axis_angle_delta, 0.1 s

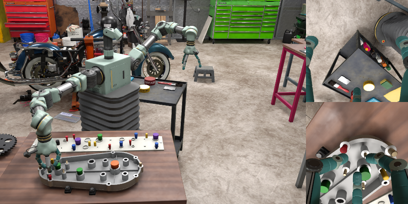R 316 -745 1088, 0 -1 -100, -81 59 0, 37, tips 0 -27 146, 23 14 146, -22 14 146. L 414 435 1300, 0 0 -100, 0 -100 0, 142, tips 0 82 147, 71 -41 147, -71 -41 147. Base. Camera 1284 -1331 1909, -50 75 -42, 83 56 1

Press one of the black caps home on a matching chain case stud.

right position: -4.7 4.3 0.1; rotation: 0.02 0.01 1.00 2.5; gripper: 4.0; thumb: 0.0 -0.1 0.0; index: 0.2 0.1 0.0; middle: -0.1 0.1 0.0
left position: -0.1 0.0 0.0
base: 0.0 0.0 0.0
